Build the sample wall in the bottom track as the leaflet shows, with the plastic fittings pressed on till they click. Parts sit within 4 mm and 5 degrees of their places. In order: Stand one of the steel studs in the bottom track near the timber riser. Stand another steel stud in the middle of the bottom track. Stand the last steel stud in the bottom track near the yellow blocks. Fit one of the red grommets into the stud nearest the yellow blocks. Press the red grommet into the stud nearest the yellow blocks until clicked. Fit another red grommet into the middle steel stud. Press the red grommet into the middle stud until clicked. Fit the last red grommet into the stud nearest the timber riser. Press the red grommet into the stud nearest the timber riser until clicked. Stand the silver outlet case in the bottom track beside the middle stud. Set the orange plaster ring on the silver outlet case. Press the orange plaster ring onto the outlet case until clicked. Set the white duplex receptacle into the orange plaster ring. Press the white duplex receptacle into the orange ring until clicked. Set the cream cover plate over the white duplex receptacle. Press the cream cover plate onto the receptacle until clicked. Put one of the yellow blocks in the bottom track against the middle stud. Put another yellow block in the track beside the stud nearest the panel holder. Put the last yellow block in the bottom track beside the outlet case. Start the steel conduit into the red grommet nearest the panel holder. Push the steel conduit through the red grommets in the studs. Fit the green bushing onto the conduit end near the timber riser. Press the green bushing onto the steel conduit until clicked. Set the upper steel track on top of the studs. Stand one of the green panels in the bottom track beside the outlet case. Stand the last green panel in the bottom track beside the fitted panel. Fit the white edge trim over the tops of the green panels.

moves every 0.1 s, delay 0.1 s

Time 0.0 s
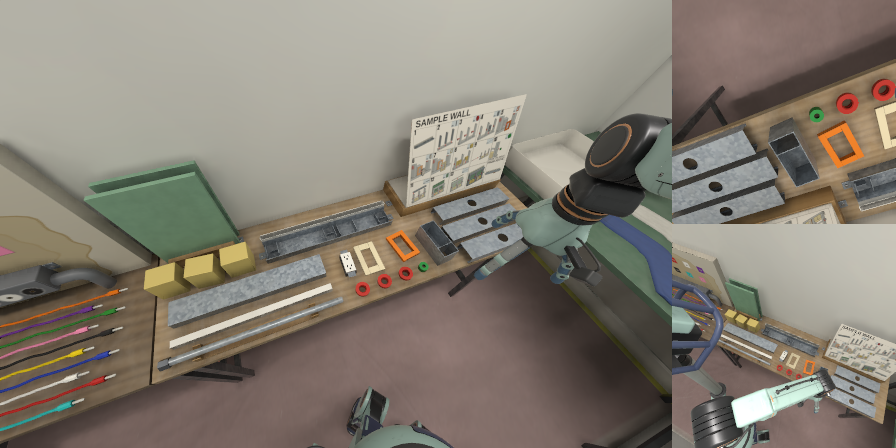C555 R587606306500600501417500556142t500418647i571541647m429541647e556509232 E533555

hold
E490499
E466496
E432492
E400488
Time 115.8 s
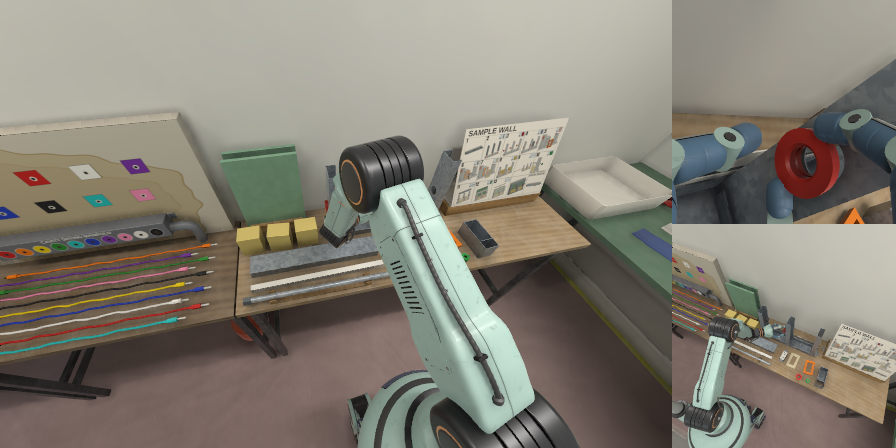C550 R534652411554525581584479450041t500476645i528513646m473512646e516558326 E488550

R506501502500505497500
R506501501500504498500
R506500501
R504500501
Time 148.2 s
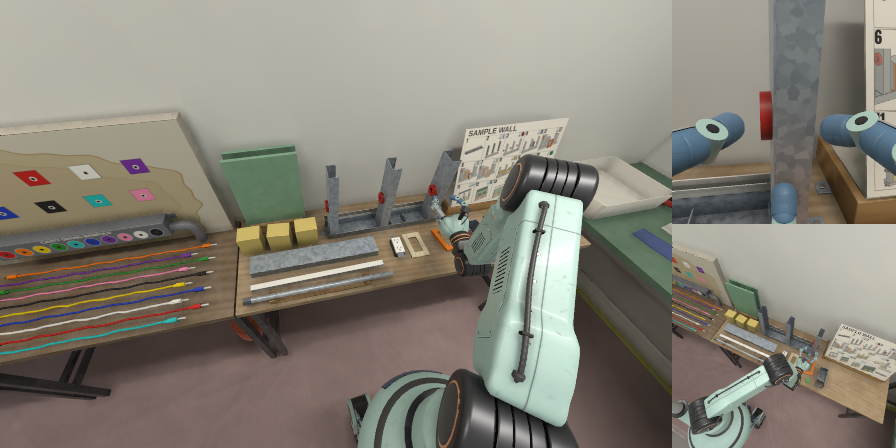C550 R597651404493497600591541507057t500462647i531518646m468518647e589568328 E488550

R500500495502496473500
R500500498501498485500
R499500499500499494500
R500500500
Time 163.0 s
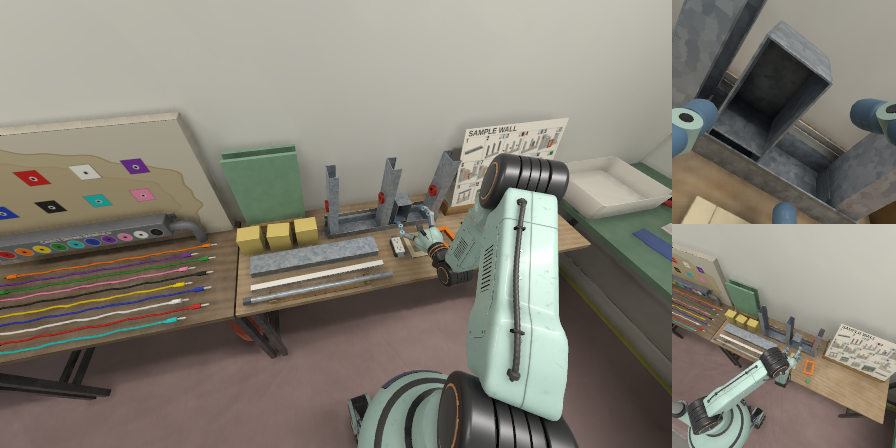C550 R574668398480526595596483524093t500445647i547527647m453527647e578563330 E488550

R518500496475502471500
R522496491473501472500
R524493488471499473500
R527490484470499477500
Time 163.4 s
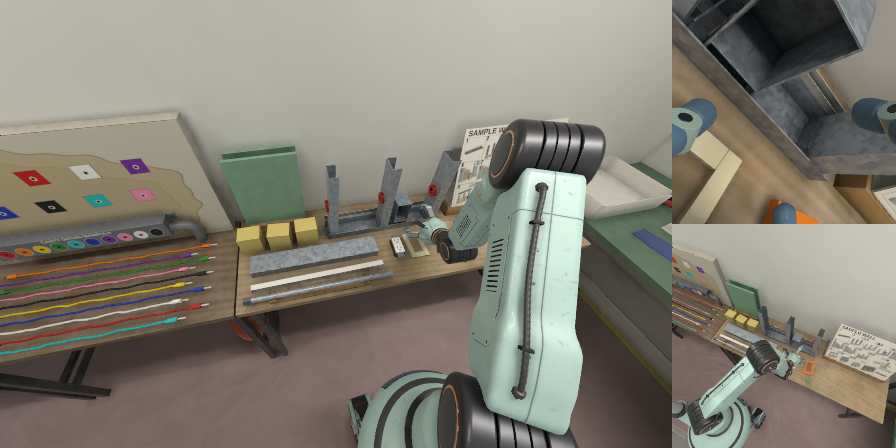C550 R583669395501563578583456535093t500445647i548527647m453528647e570544321 E488550

R527487481468499480500
R523485479465497486500
R517487480463494494500
R519495490463493502500
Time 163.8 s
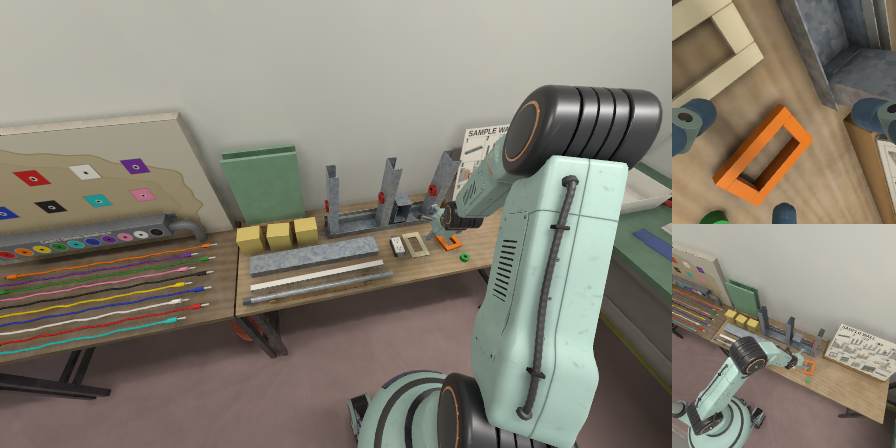C550 R594664385517590541570460560094t500445646i548527647m453528647e567535314 E488550

R519506504467493510500
R522518518476494511500
R526525527488497508500
R522523523
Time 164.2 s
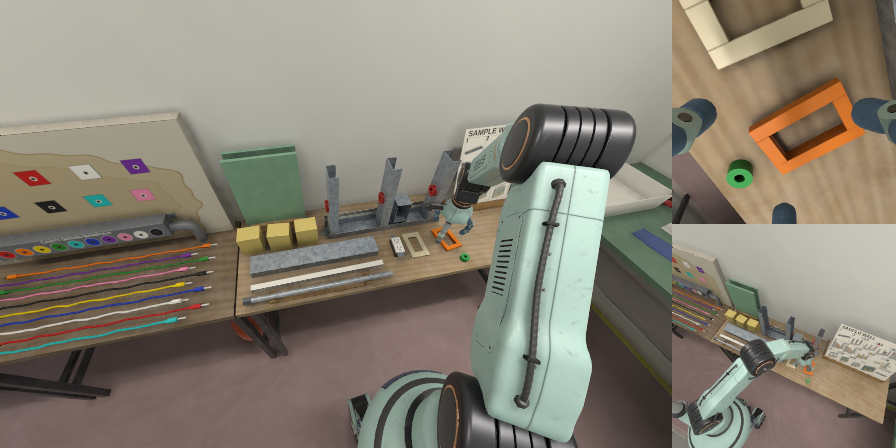C550 R600667385504600504565494575094t500445646i548527647m453528647e573547322 E488550

R515515515500500501500
R507507507
hold
hold
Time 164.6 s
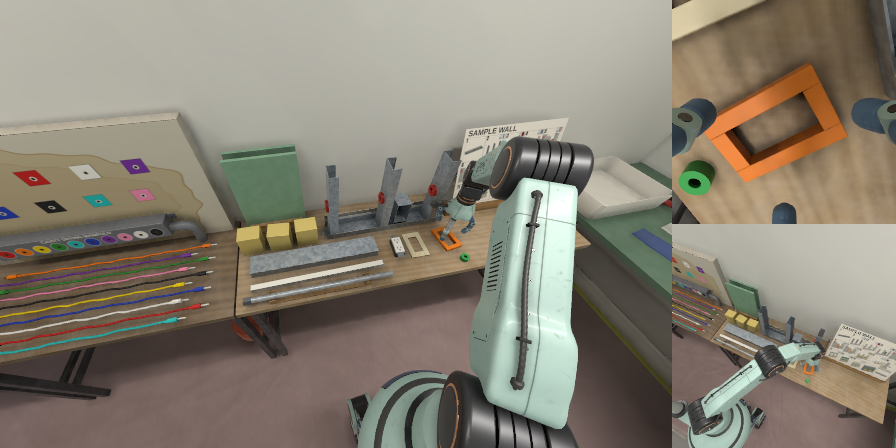C550 R607674393500600500565500576094t500445646i548527647m453528647e579560328 E488550

R500500500
R500501500
R500506500
R500513500
R500516500
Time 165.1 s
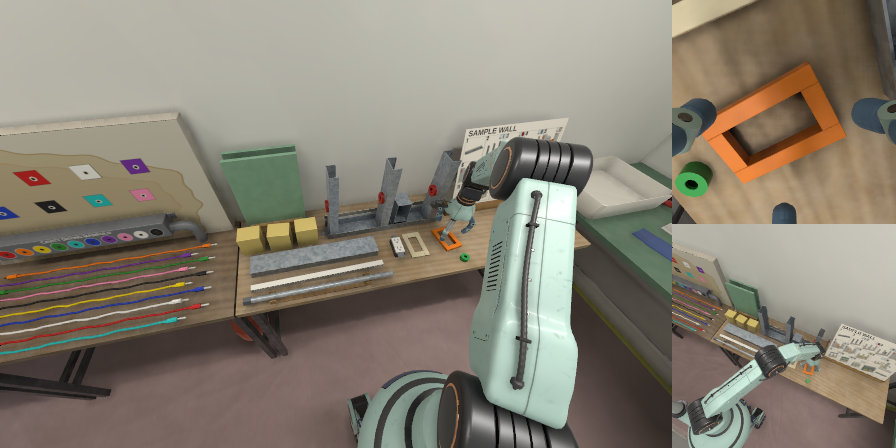C550 R608675393500600501565499576094t500445646i548527647m453528647e579560328 E488550

R500516501
R500514501500501500500
R500511500
R500507500
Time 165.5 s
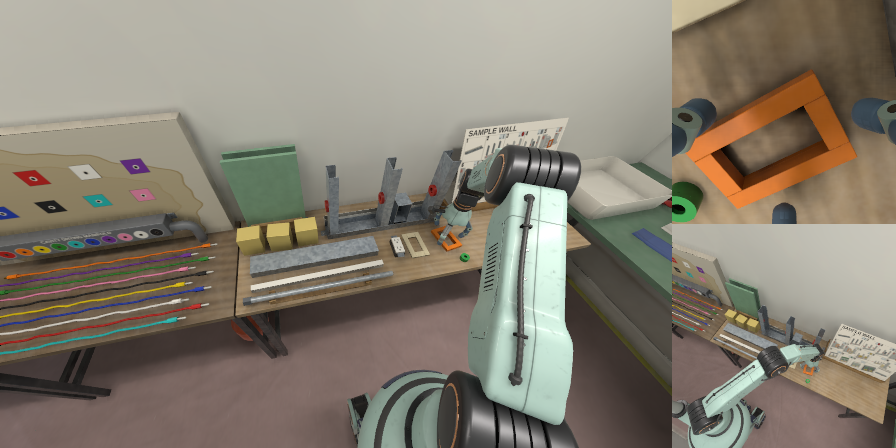C550 R608682393500600501566499575094t500445646i548527647m453528647e580566330 E488550

R500504500t500505500i496498500m504497500
R500502500t500506500
Ri496498500m504497500
Rt500505500i496498500m504498500
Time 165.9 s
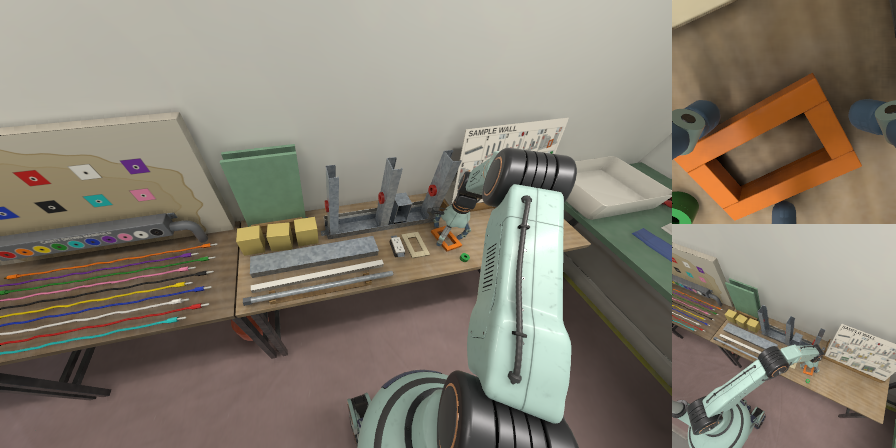C550 R608684393500600501566499575086t500450647i545526647m456525647e580566331 E488550

Rt500505500i496497500m504498500
Rt500505500i496497500m504498500
Rt500501500i496497500m501500500
Rt500502500i497499500m503498500
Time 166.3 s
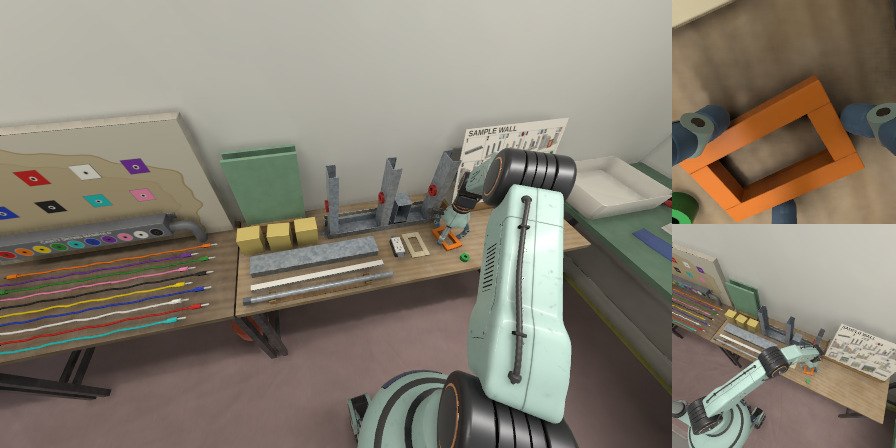C550 R608684393500600501566499575078t500454647i541523647m459524647e580566331 E488550

Rt500506499i492496499m508495499
Rt500511498i487493497m514491497
Rt500512498i486492497m515491497
R500499500
R500488500
R501474499501500500500
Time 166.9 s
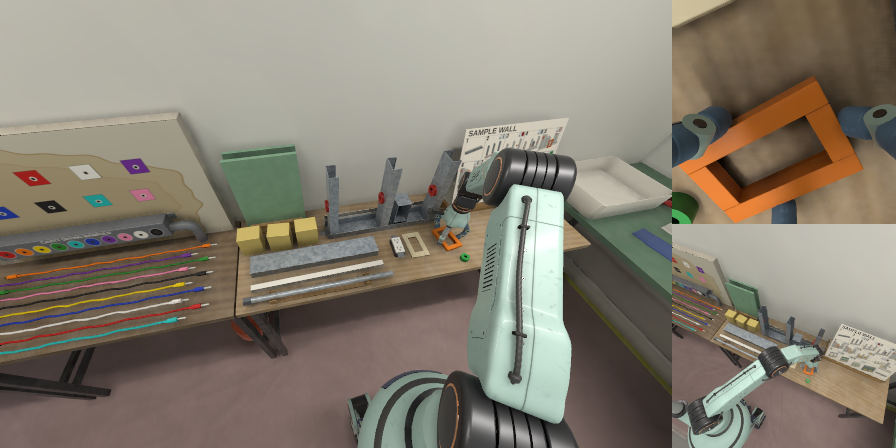C550 R608683393500600501566499575075t500455646i539523646m460523646e580565330 E488550

R505467496509503495500
R510468492518506489500
R511468491526508487500
R508469493531507487500
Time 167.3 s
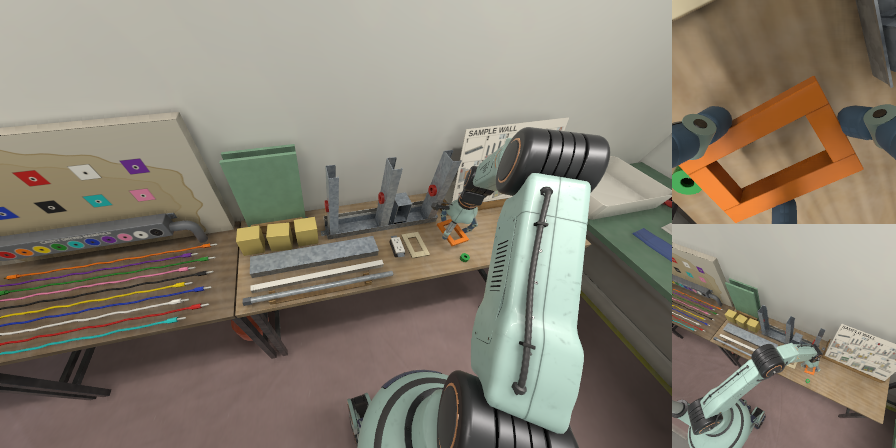C550 R610672392509599514568484571075t500455646i539523646m460523646e577552324 E488550

R502471496530505490500
R494474499526502495500
R491475500525501497500
R481473498529499500500
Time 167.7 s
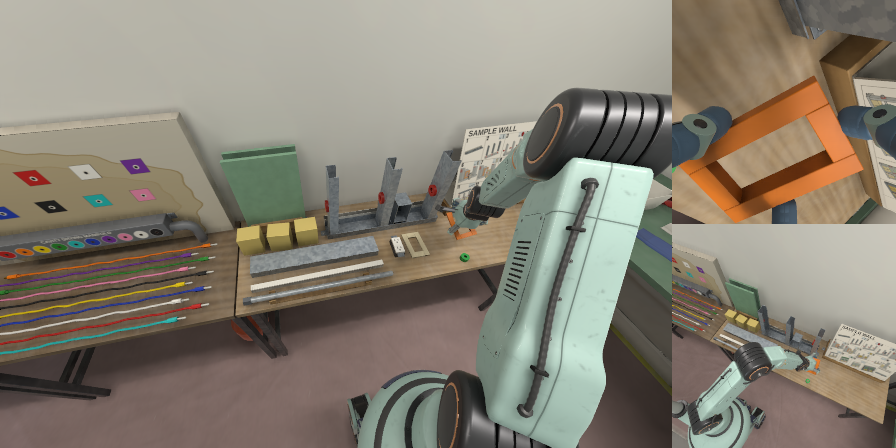C550 R612658391525582552568447551075t500455646i539523646m460523646e573536313 E488550

R470469496534498503500
R458474493535495508500m514490497
R448483491535492513500
R445503492530491517500
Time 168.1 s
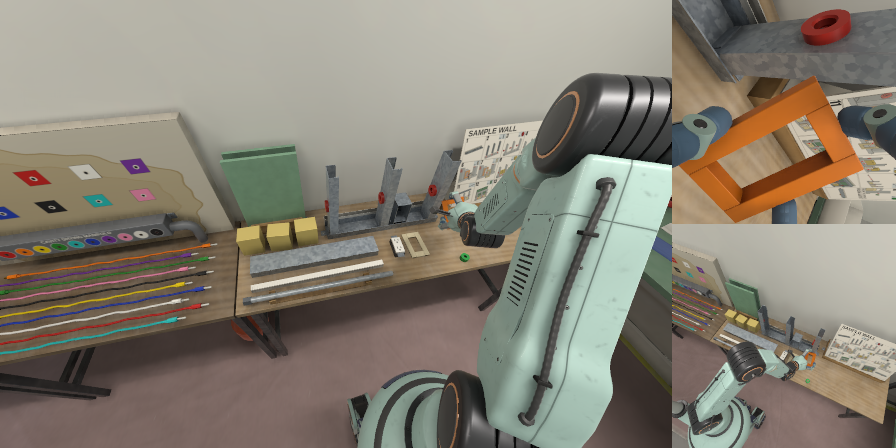C550 R599646390520550584570432524075t500455646i539523646m460523646e571533311 E488550

R446523497525490518500
R454537505519490515500
R463544511514490512500
R475538513509493508500
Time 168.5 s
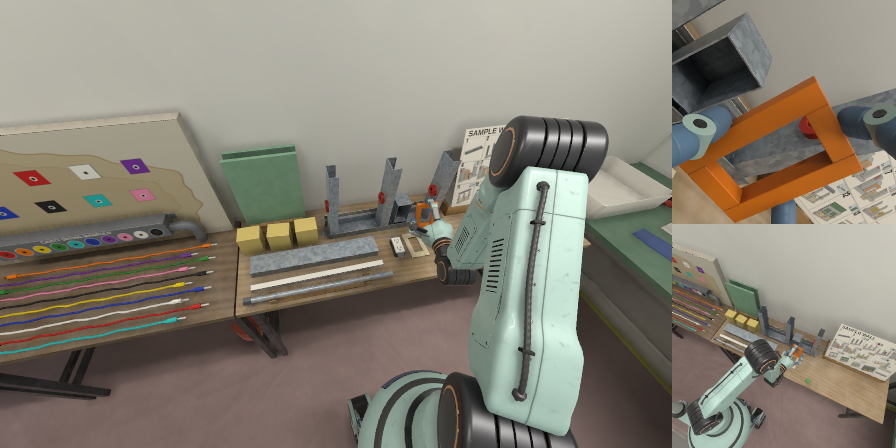C550 R574654390497516599584446511075t500455646i539523646m460523646e572561331 E488550

R485527513505496504500
R490517515503497502500
R494510517
R497505512
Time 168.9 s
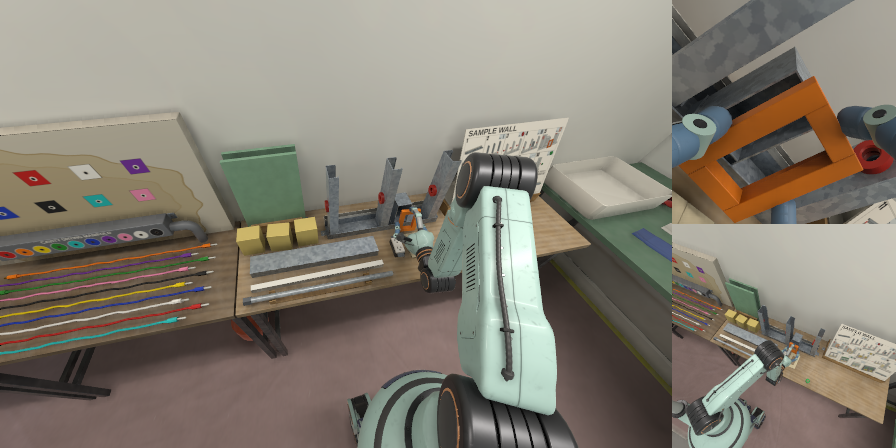C550 R568664395491508599586450512075t500455646i539523646m460523646e570572336 E488550

hold
R500500501
hold
hold
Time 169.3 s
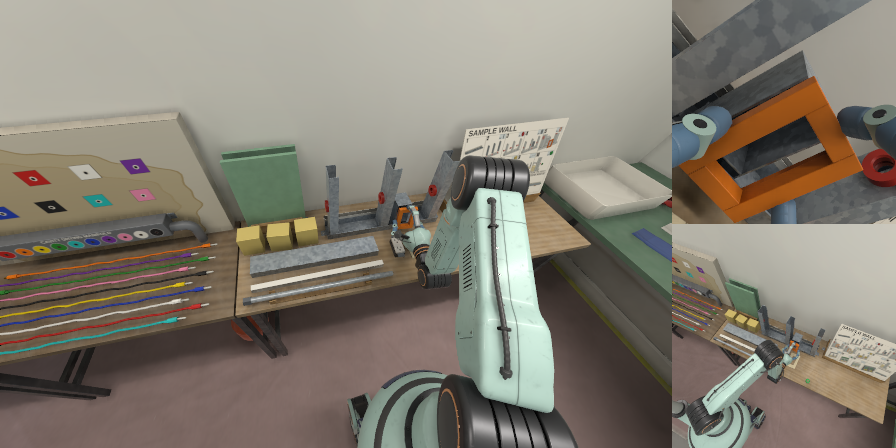C550 R567665398490508599586450512075t500455646i539523646m460523646e569573336 E488550

hold
R499502499
R499503500
R499502503
R498501506
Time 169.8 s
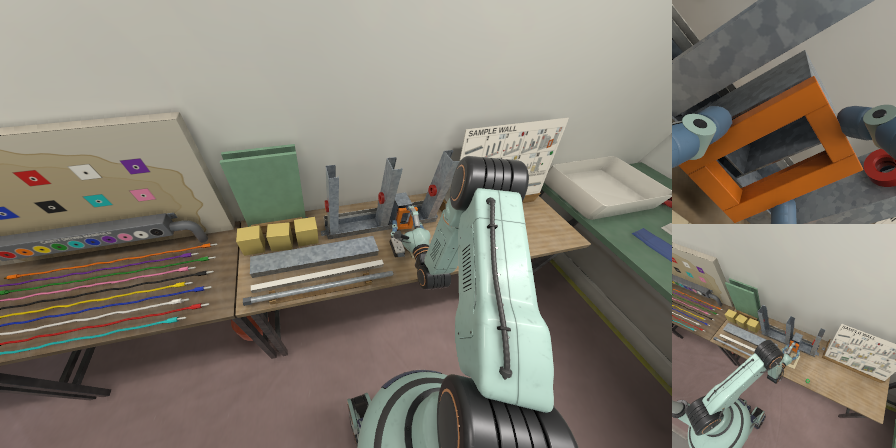C550 R567665398490508599586450512075t500455646i539523646m460523646e569574336 E488550

R498500506i488492498m513490497
R499500505
R499498502
R498498501
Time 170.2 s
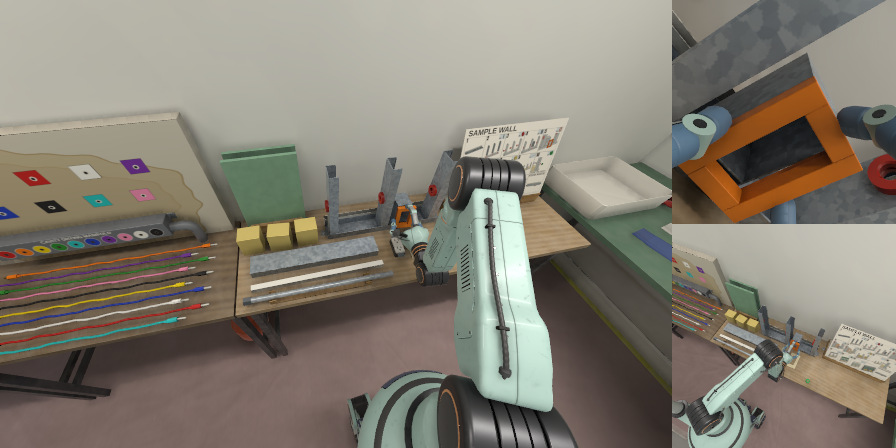C550 R566666401490508599586450512075t500455646i539522646m460523646e568574337 E488550

R499499502502497500500
R501501503504495500500
R502502504505494501500
R501502504505494501500
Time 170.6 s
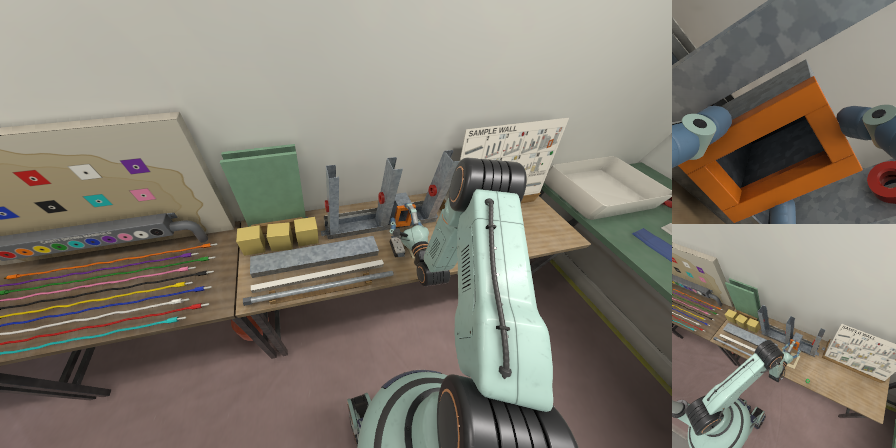C550 R566665402487505599585450514075t500455646i539522646m459523646e570575337 E488550

R501501503504496501500
hold
R500500500500499500500
hold
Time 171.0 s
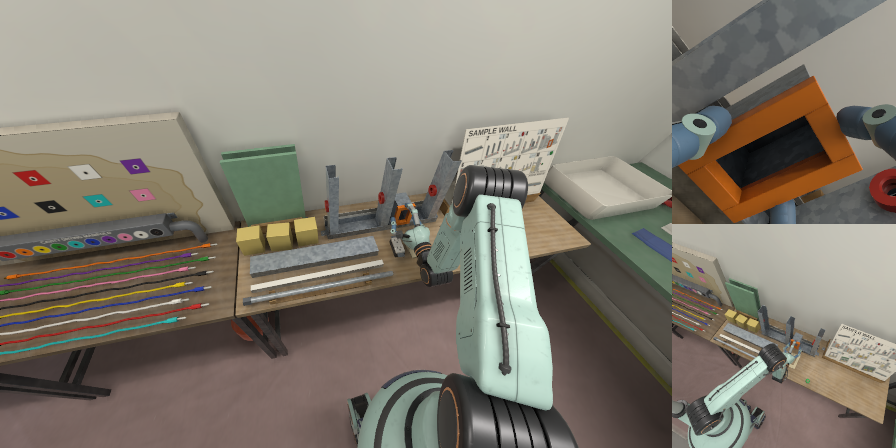C550 R566666403481500598585450516075t500455646i539522646m460523646e573579337 E488550

hold
Rt500509499i492494499m510493499
Rt500503500i497498500m504498500
Rt500499500i501501500m499500500
Rt500497500i503502500m497501500
Rt500496500i503502500m496502500
hold
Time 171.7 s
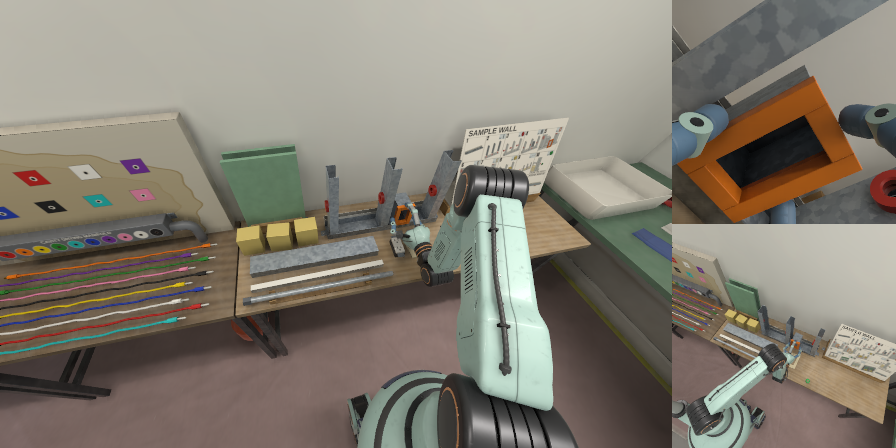C550 R566666403480500598585450517082t500451647i542524646m456524647e573579337 E488550

Ri502501500m499501500
hold
R500500499i501501500
R501499496
R502499492500501500500
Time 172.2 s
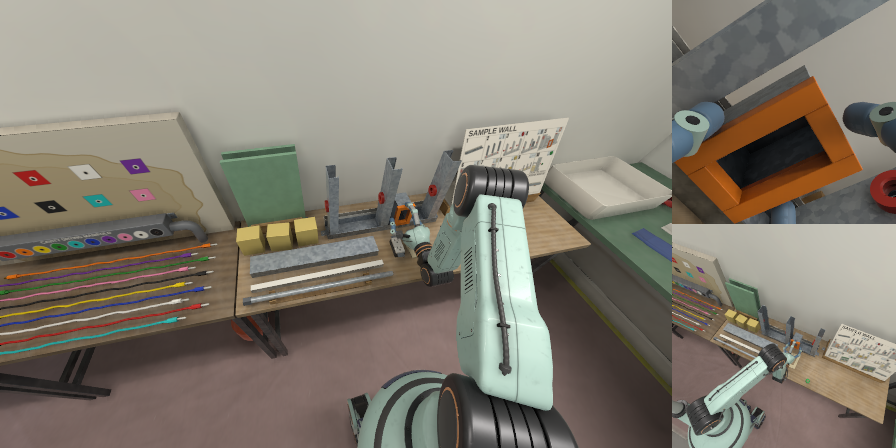C550 R566666402480500598585450517084t500450647i543525646m456525647e573579337 E488550

R502499491
R502499492
R502499495501500500500
hold
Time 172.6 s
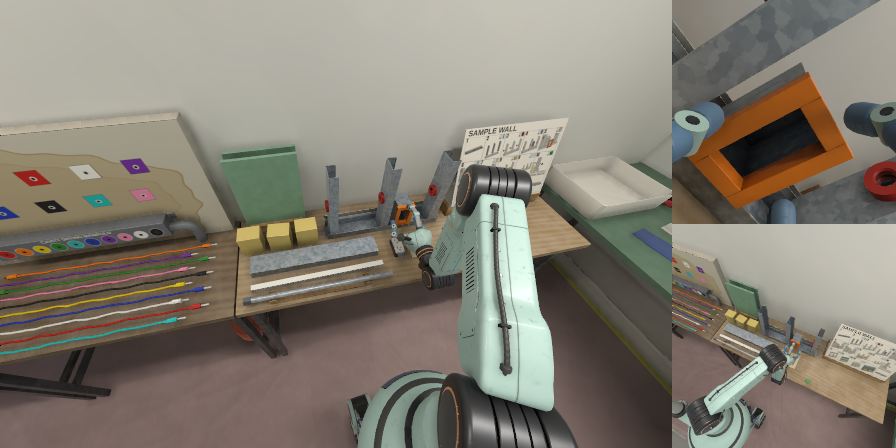C550 R567665399481500598585450516084t500450647i543525646m456525647e574578336 E488550

R500500500
Rt500506500i495497500m505497500
Rt500512500i490494500m511494500
Rt500512500i490494500
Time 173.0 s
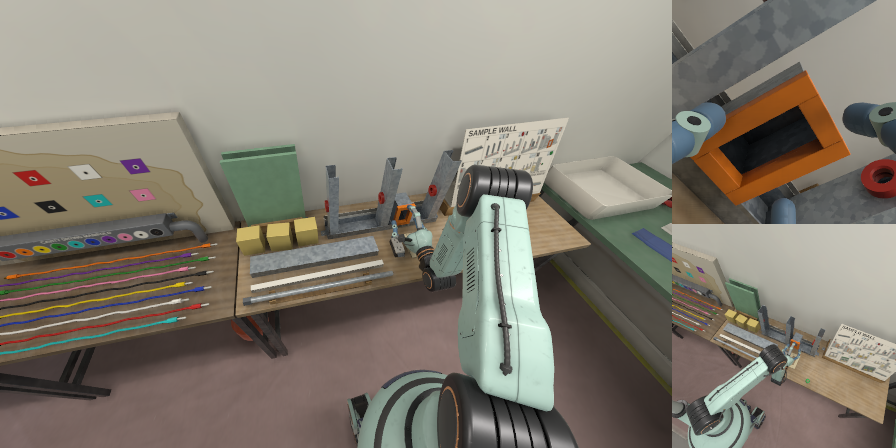C550 R567665399481499598585450516075t500455647i539523647m460523647e574579336 E488550

Rt500512500i490494500m511494500
Rt500502500i499499500m502500500
Rt500505499i494497499m506497499
Rt500504500i496498500m504498500
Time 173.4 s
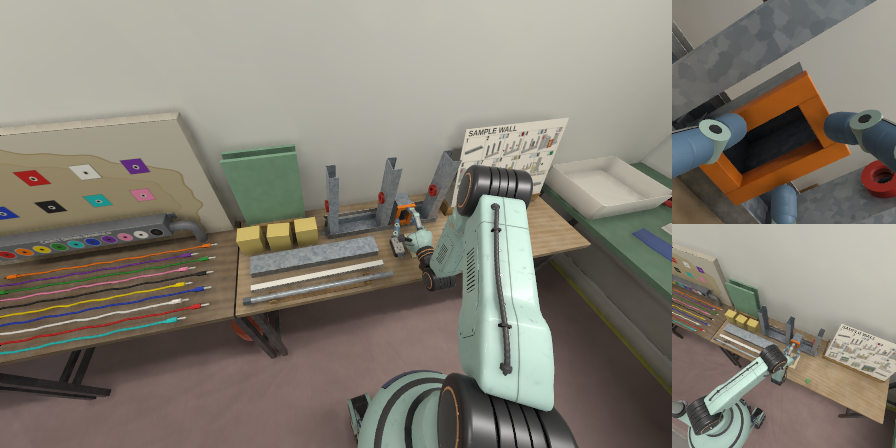C550 R567665399481499598585450516057t500464647i532518646m468519646e574579336 E488550

hold
Rt500501500i500500501m500499500
Rt500505498i494496498m506496498
Rt500501500i499500500m501500500
Rt500504499i495497498m505497499
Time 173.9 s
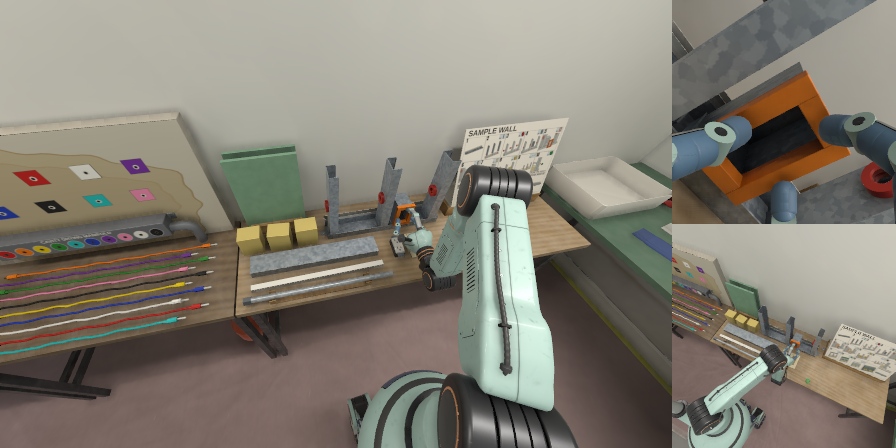C550 R567665399481499598585450516044t500470646i526515646m473515646e574579336 E488550

Rt500507498i491495497m509495497
Rt500498501i501500501m499500501
hold
hold
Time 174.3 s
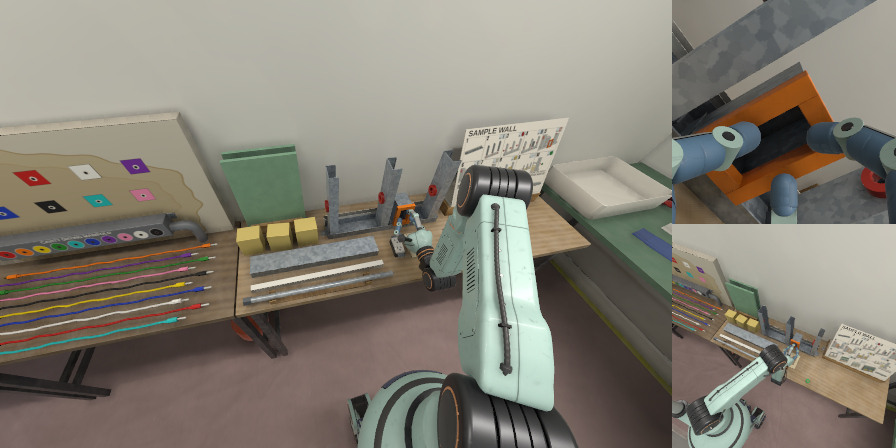C550 R567665399481499598585450516037t500473646i523513645m477513645e574579336 E488550

R499500503
R499500506i501501500m499501500
R498500508
R498500509
